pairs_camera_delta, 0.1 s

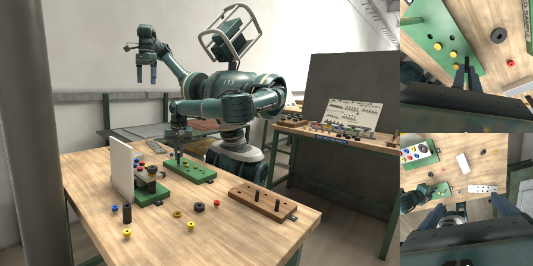R -248 -241 999, -5 97 25, -69 -21 69, 110. L -91 90 930, -4 91 41, -100 -5 1, 11. Base. Camera 402, 5 -97 -25

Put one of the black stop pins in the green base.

R: position x=+0 y=+0 z=+0 | L: position x=+0 y=+2 z=+0 rotation rx=+0.0 ry=+0.0 rz=+0.0 grip=-11 | base forward=+0 left=+0 turn_left=+0.0
